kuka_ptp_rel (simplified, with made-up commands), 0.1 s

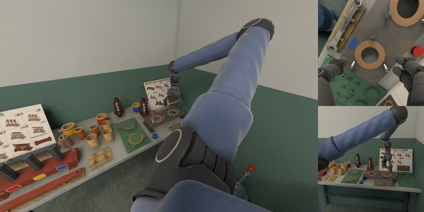R joints 35 124 -62 106 -62 20 88, 280 -899 117, 0 0 -100, 100 -5 0, 111, tips 0 -68 177, 15 67 178, -15 66 178. Torso joints 611. Base. Head -68 32. Camera 85 -93 639, 32 -78 -53, -93 -38 0

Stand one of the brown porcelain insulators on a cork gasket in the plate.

PTP_REL {A1 -0.01, A2 0.02, A3 0.10, A4 0.06, A5 -0.06, A6 0.01, A7 0.07}
SET_thumb({thumb_x 0.0, thumb_y 1.1, thumb_z 0.0})
